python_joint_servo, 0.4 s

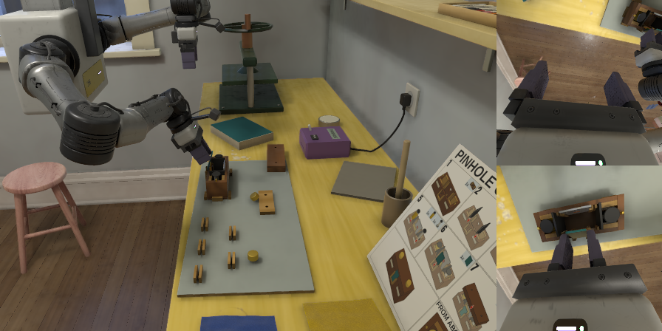R joints 73 62 -94 135 43 -78 83, 429 -250 107, 48 -3 -88, -5 -100 0, 27. L joints 99 17 -79 111 103 -99 97, 395 -10 322, 0 0 -100, 0 -100 0, 94. Torso joints 293. Base. Camera 507 -1302 607, 4 89 -46, 100 -6 -3
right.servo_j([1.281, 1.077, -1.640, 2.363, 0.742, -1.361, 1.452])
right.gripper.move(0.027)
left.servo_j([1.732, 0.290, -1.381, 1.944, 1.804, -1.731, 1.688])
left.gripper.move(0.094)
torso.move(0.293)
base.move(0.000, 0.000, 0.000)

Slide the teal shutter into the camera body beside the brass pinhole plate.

right.servo_j([1.272, 1.082, -1.642, 2.368, 0.728, -1.352, 1.458])
right.gripper.move(0.000)
